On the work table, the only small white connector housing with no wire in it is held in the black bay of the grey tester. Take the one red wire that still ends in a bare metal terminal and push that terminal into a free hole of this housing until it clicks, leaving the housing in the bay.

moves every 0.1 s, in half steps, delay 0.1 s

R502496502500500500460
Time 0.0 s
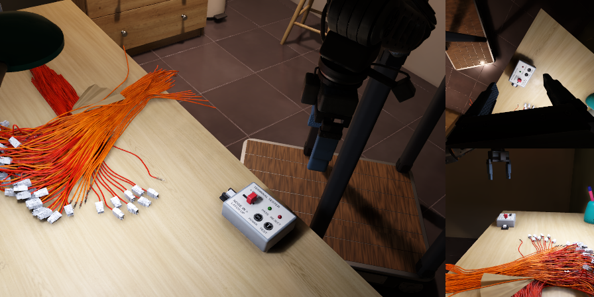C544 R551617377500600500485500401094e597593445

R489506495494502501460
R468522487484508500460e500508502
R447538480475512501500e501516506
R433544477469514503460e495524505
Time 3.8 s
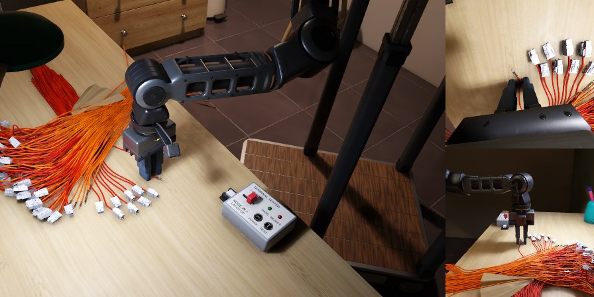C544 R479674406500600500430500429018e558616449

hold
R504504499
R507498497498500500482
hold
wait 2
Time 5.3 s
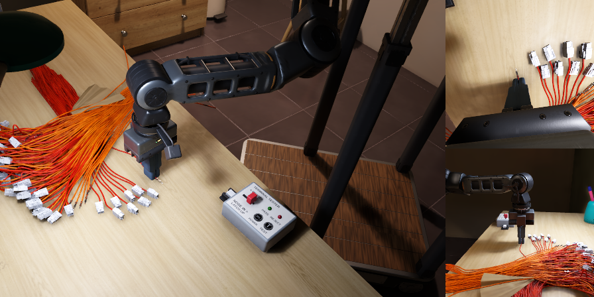C544 R480674406501600500429500429001e558616449

hold
hold
hold
hold
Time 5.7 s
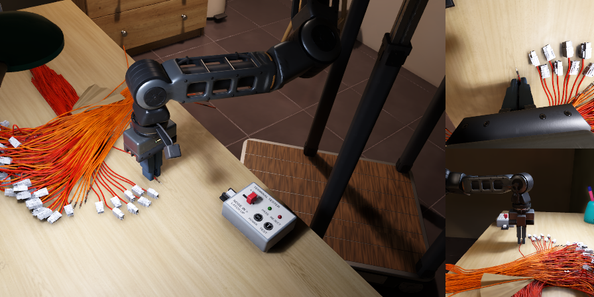C544 R480674406500600500429500429007e558616449

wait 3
R497498505
R492498510
R489498514
R488498516
hold
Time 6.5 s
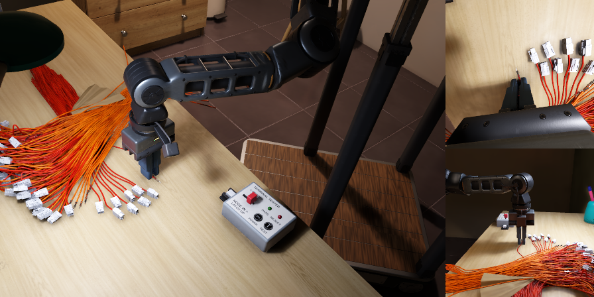C544 R478674407501600500430500429008e557616449

hold
R499498504
hold
R499498504502500502495
hold
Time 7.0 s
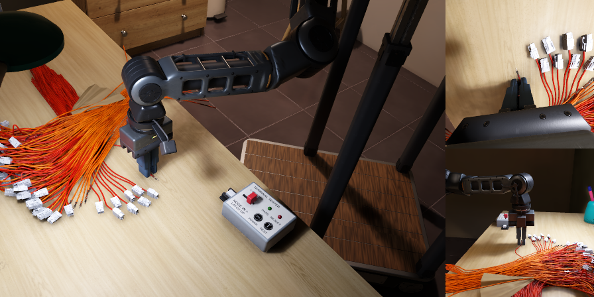C544 R478674408501600500429500429008e557616449

hold
hold
hold
hold
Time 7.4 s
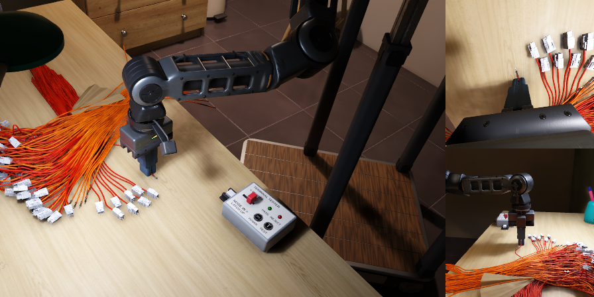C544 R478674408500600500429500429002e557616449

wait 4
R500498500500500500511
hold
hold
hold
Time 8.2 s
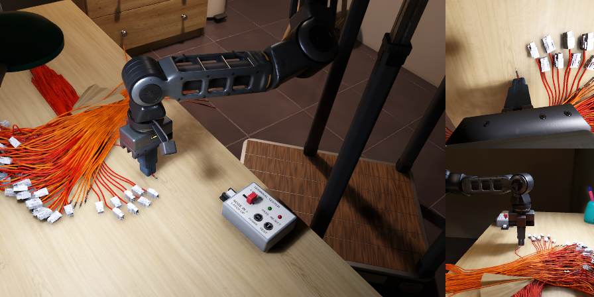C544 R477674408500600501429500429005e557616449

hold
hold
hold
hold
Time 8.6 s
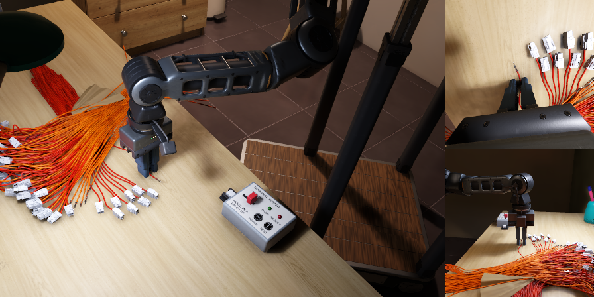C544 R477674408500600501429501429012e557616449

R502498500498498500488
hold
hold
hold
hold
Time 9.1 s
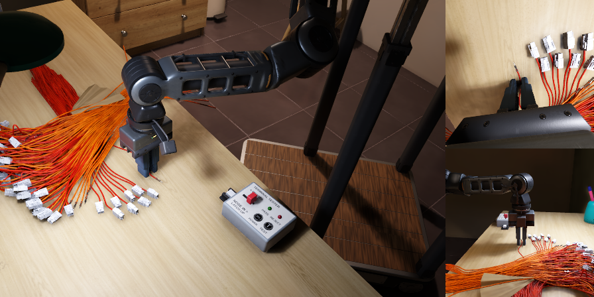C544 R477674408500600500430500429003e557616449

R502498502
hold
hold
hold
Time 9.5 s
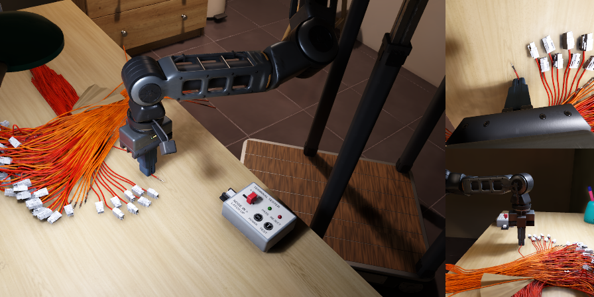C544 R477674408500600500430500429001e557616449

Re494518511
Re487534522
Re484538525
Re484534525
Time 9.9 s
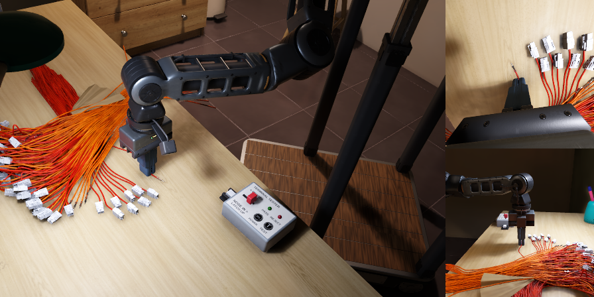C544 R477674408500600500430500429001e555621453

R504488501500502502500e494526519
R508472502497502505500
R519464498491504512500
R529468498486506519500
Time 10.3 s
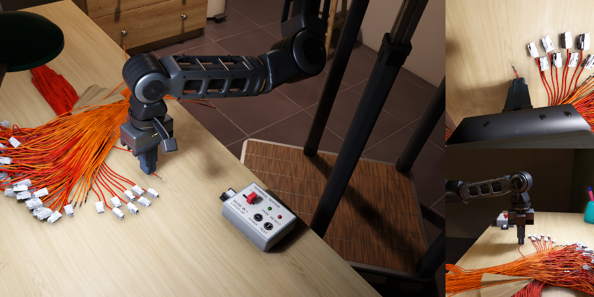C544 R478671408497600498429497430001e557626456

R540478496482506525500
R546486496482506527500
R553492493482506525500
R555496494483506523500
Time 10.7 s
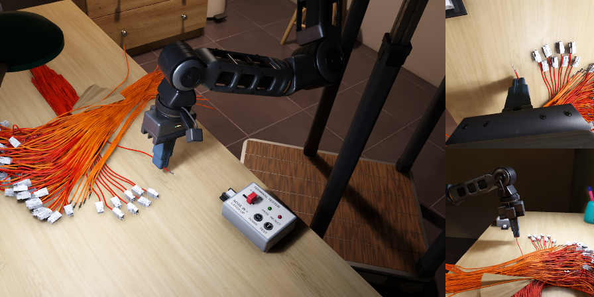C544 R487667407479597486428475435001e573636464

R556500496485506521500
R556504496487506520500
R559506494493506515500e537536553
R559504493498506508500
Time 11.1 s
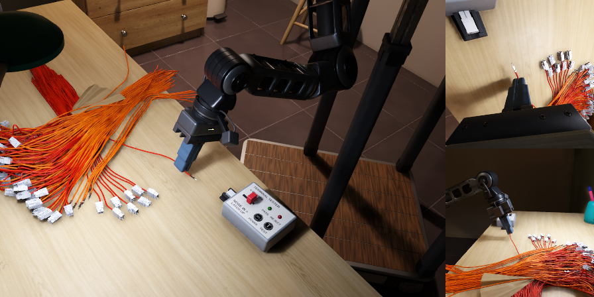C544 R498668406464590477431458442001e584645476

R555504494e517514526
R546502496502504500500e503516525
R529500498e494514517
R515498499
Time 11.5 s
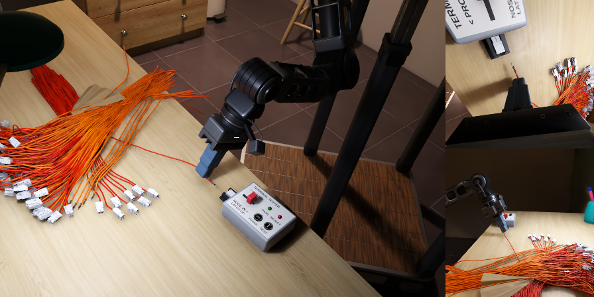C544 R508669404461589479430456444001e586648481

hold
hold
hold
hold
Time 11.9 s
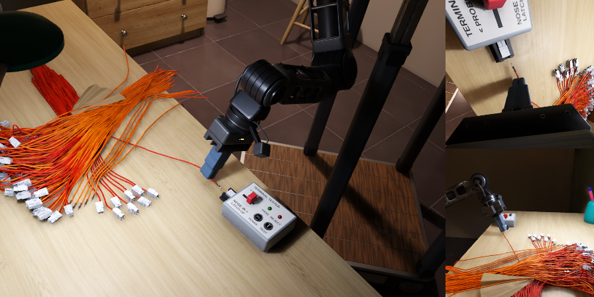C544 R509670404461590479430456444001e586648481

hold
hold
hold
hold
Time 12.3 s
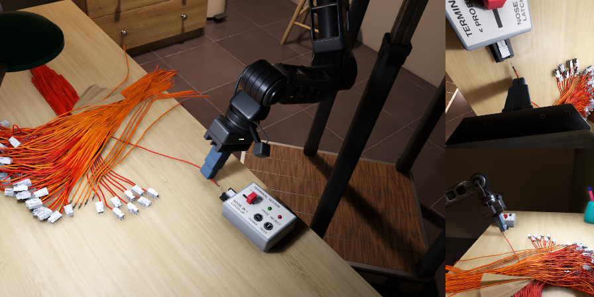C544 R509670404461590479430456444001e586648481

hold
hold
hold
hold
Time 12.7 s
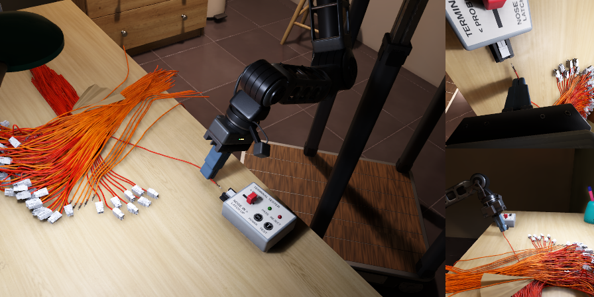C544 R509670404461590479430456444001e586648481

hold
hold
hold
hold
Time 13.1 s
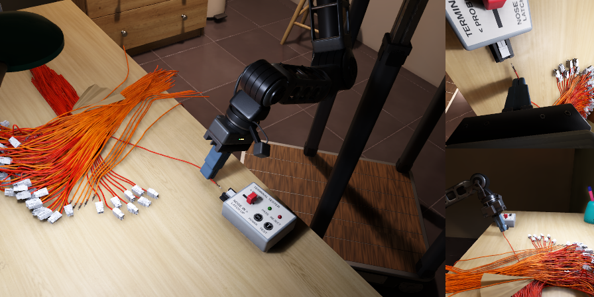C544 R509670404461590479430456444001e586648481

hold
hold
hold
hold
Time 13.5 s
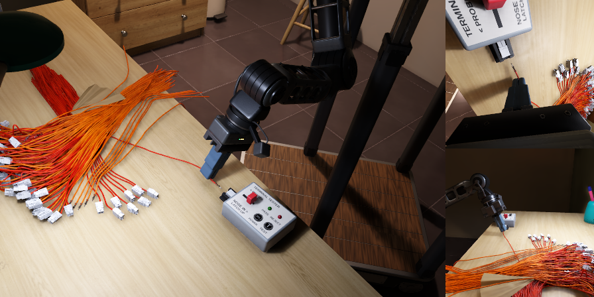C544 R509670404461590479430456444001e586648481

hold
hold
hold
hold
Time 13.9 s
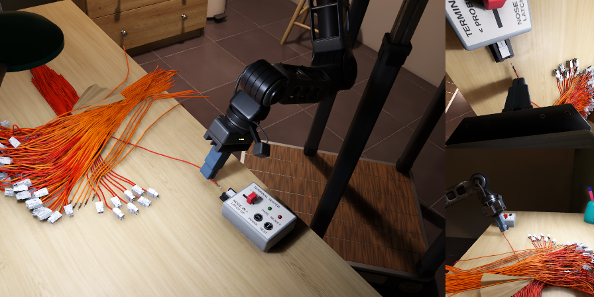C544 R509670404461590479430456444001e586648481

hold
hold
hold
hold
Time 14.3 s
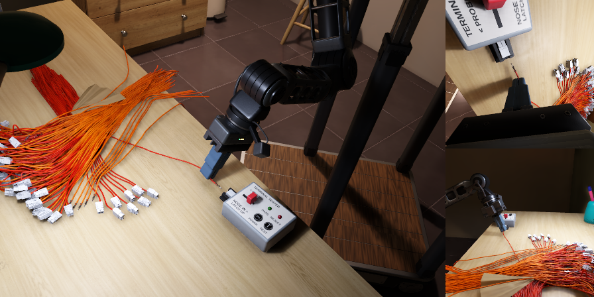C544 R509670404461590479430456444001e586648481

hold
hold
hold
hold
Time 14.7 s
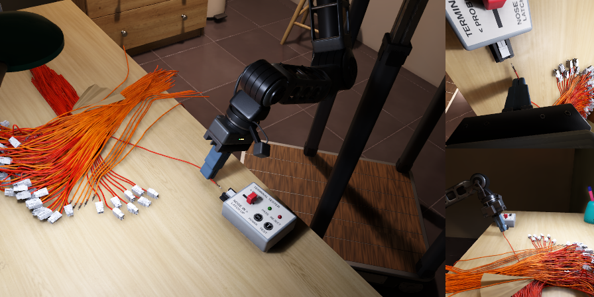C544 R509670404461590479430456444001e586648481

hold
hold
hold
hold
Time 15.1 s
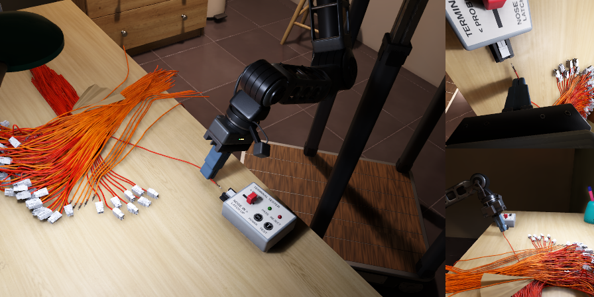C544 R509670404461590479430456444001e586648481

R506494499509498498500
R509492498517496496500
R511490496522494493500
R509490496524494493500
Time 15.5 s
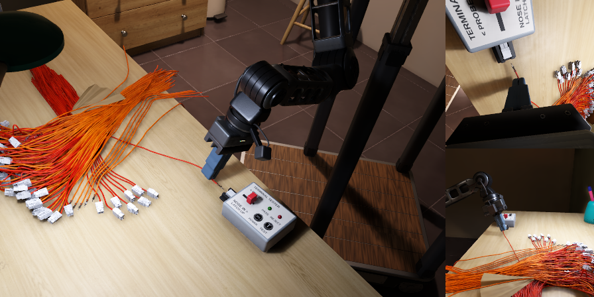C544 R510669404464593488430465438001e585645476

R509490496524494495500
R509490496522496495500
R506492499513498497500
hold
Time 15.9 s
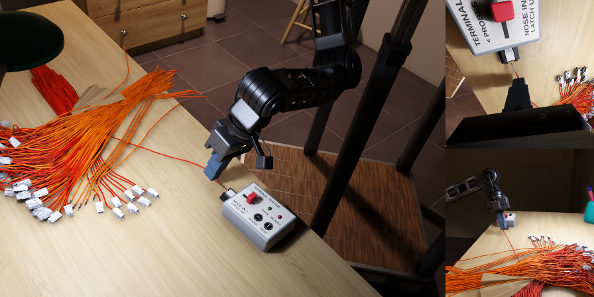C544 R511668403468595501431477431001e583640470

R504496501
hold
hold
hold
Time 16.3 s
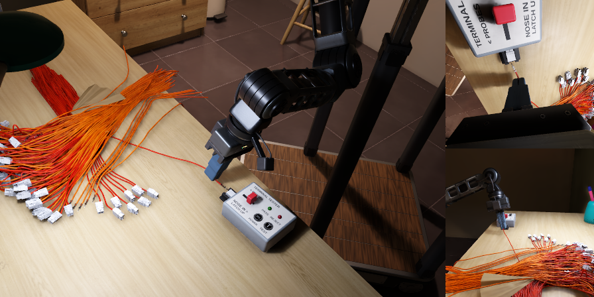C544 R511668403467595501431477431001e583640470

hold
R502498500490498510500
R504498501480496518500
R503498503484496515500
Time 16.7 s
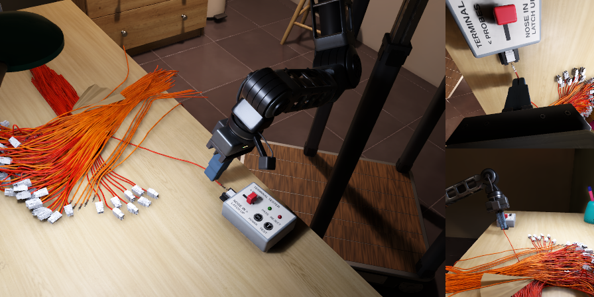C544 R512668403461592493434468432001e585644475

hold
hold
hold
R504496499
R507498497
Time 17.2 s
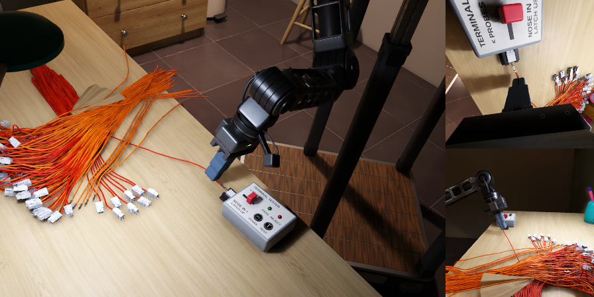C544 R512668403459591491435464433001e585645477

R509498498
R509498498
R509498498
R509498498
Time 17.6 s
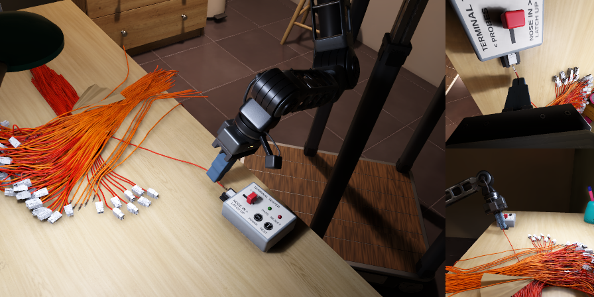C544 R513669402459591491435464433001e585645477

R509498498
R509498498
hold
hold
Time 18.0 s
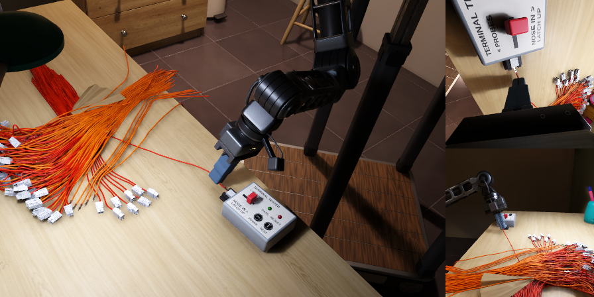C544 R514669401459591491435464433001e586645477

hold
hold
R502494500
hold
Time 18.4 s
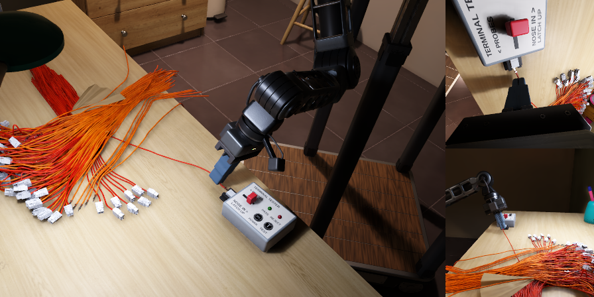C544 R514669401459591491435464433001e586645477

hold
hold
R504496501
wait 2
R502494502498500502500
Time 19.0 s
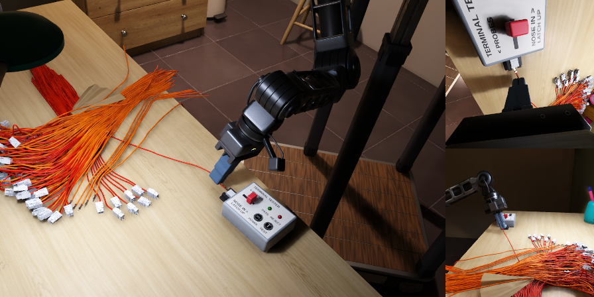C544 R514669401459591491435464433001e586645477

R501496504495498503500
R501498504490498506500
R502498502488496508500
hold
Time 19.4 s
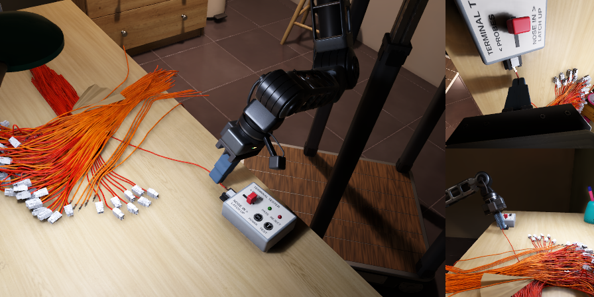C544 R514669402457589487437460433001e586647479

hold
R502494500498500502500
hold
R502496502500500500500
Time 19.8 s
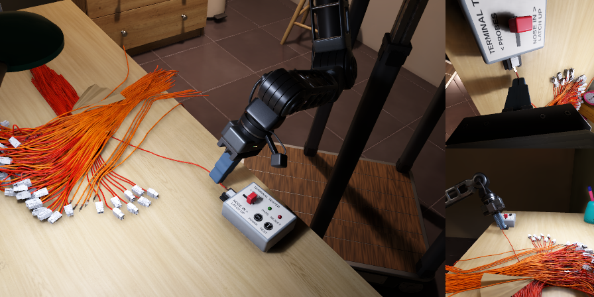C544 R514669402455588484439456434001e586648482

hold
hold
hold
hold
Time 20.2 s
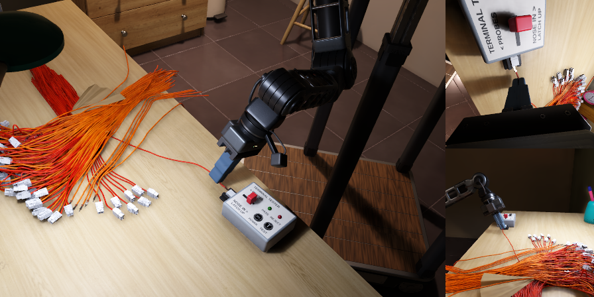C544 R514669402455588484439456434001e586648482

hold
R500500500497500497500
R500502502493500494500
R500500502493500494500
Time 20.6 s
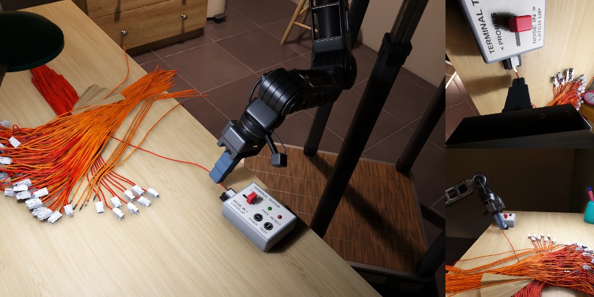C544 R513669402457588482438456435001e586649482

hold
hold
hold
hold
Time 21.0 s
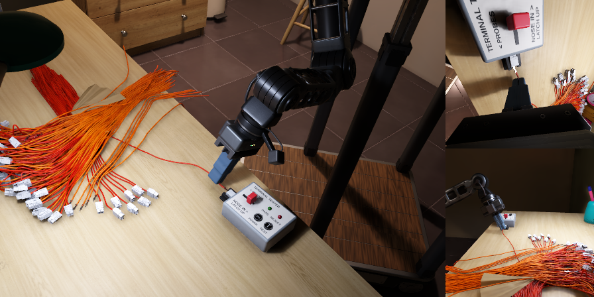C544 R513670402458589480437456436001e586649482

R502498502495500495500e506496499
R502500502492500492500e504498501
R502498502493500494500
hold
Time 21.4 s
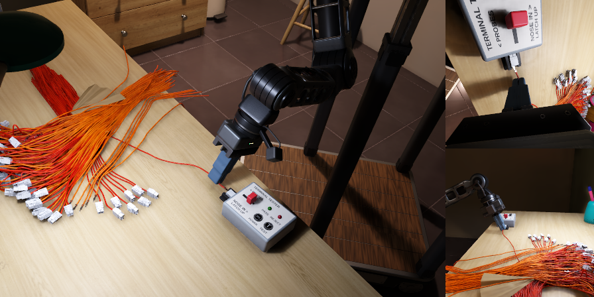C544 R513670402462589477436456437001e586649483

R502496500
hold
hold
R502496500
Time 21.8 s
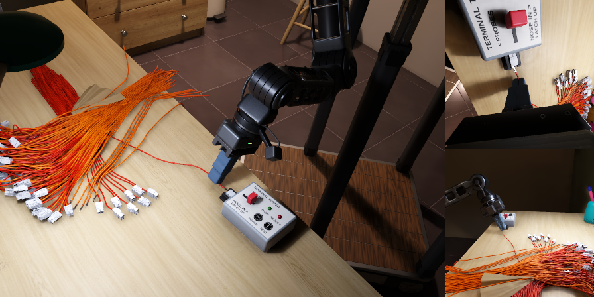C544 R513670402462589477436456437001e586649483

hold
R504496499
hold
hold
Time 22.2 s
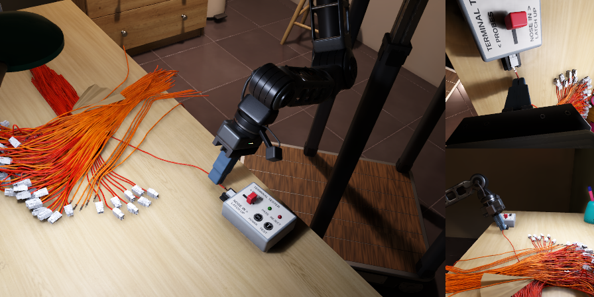C544 R514670401462589477436456437001e586649483

hold
R502498500
hold
hold
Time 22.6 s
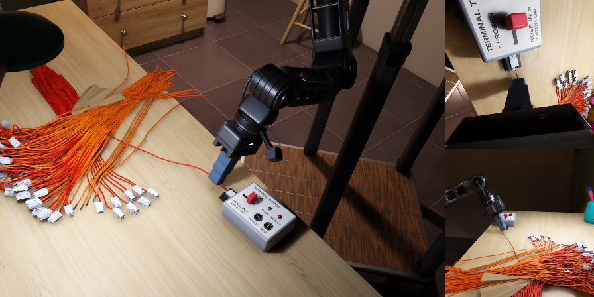C544 R514670401462589477436456437001e586649483

hold
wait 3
R502494502
hold
hold
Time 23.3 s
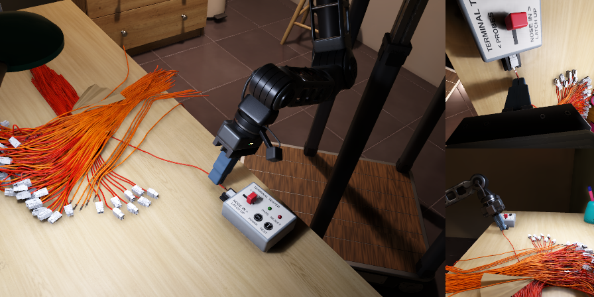C544 R514670401462589477436456437001e586649483

hold
R503494503
hold
hold
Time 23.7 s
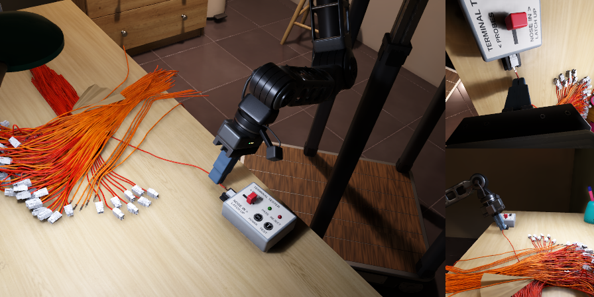C544 R514670402462589477436456437001e586649483

hold
R502496498
hold
hold
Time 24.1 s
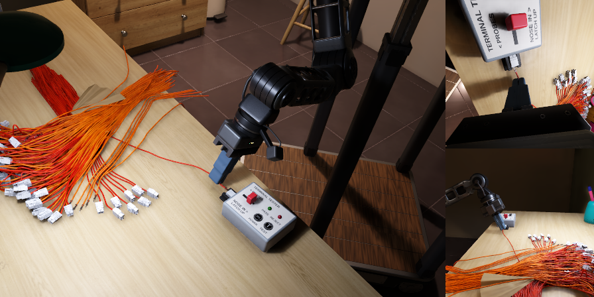C544 R514670401462589477436456437001e586649482

hold
R506498501498504500500
R508498502498510500500
R508498502498514500500
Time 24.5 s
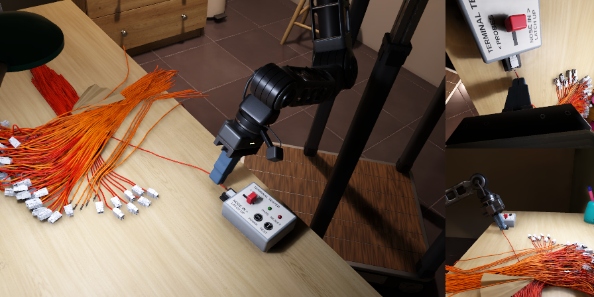C544 R514670401461589477433456440001e587649483

R510498500498516500500
R510498500497516497500
R510496502497516497500
R508496502498512500500
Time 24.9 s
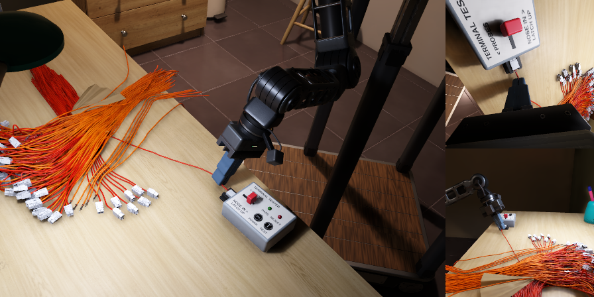C544 R516670401460589480426456449001e589648482

R506498499498508500500e496502501
hold
hold
hold
